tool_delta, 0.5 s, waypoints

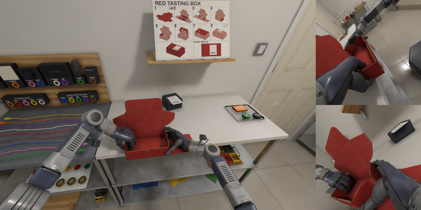R 29 533 429, -98 15 -14, -15 -5 99, 96, tips 15 -29 113, 21 124 113, 4 123 114, -12 118 115, -27 115 94. L -154 552 393, 0 100 1, -99 0 -14, 4, tips 16 -38 123, 21 -56 124, 5 -57 123, -13 -58 121, -27 -57 109. Base. Head -7 36. Camera 1397, 0 58 81, 100 0 0

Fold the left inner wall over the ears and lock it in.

R491498504500508504500t500501500i500498501m500500500r500500500l499499501 L500499520499501500496t502477490i499510496m499504499r500501500l501501500 B500500500
